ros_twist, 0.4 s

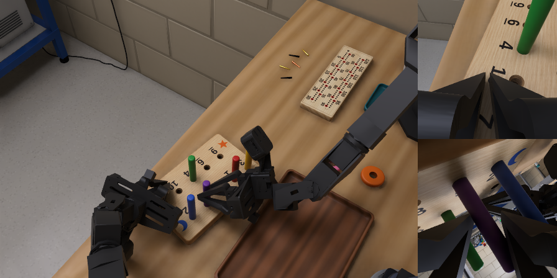R 366 28 63, 84 35 -41, -11 86 50, 24. L 451 50 30, 10 -76 -64, -99 -9 -5, 4. Camera 132 341 771, 34 -48 -81, -82 -58 -1

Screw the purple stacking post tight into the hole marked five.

right_twist: {linear: {x: -0.002, y: 0.003, z: -0.005}, angular: {x: 0.09, y: 0.13, z: -0.35}}
right_gripper: {position: 0.016}
left_twist: {linear: {x: 0.000, y: 0.000, z: 0.000}, angular: {x: 0.00, y: 0.00, z: 0.00}}
left_gripper: {position: 0.004}
